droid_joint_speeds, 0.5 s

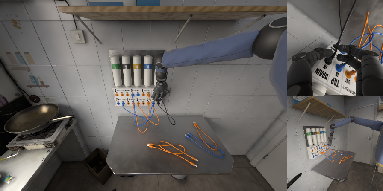R joints 115 17 -117 92 -67 3 34, 909 -33 293, 34 -5 -94, -60 76 -26, 11, tips 0 -18 159, 15 17 160, -15 15 160. Torso joints 713. Base. Head 7 31. Camera 147 8 772, 85 11 -52, 13 -99 0

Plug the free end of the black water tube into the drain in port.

[-0.02, -0.03, 0.00, -0.07, 0.00, 0.02, -0.04, 1.00, 0.000, 0.012, 0.000, 0.000, -0.001, 0.000, 0.000, -0.010, -0.001, 0.000, -0.001, 0.000, -0.001, 0.00, 0.00]
